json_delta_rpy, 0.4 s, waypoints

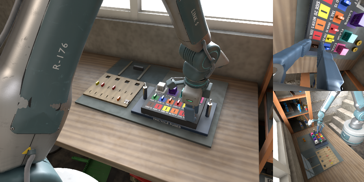R 527 -169 65, 22 0 -97, 97 -1 22, 23. Base. Camera -29 -254 559, 71 37 -60, 44 -90 -4

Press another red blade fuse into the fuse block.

{"arm": {"position": {"x": -0.9, "y": 36.7, "z": 47.8}, "rotation": {"roll": 0.1, "pitch": 0.5, "yaw": 0.0}}, "base": {"forward": 0.0, "left": -0.1, "turn_left": 0.0}}
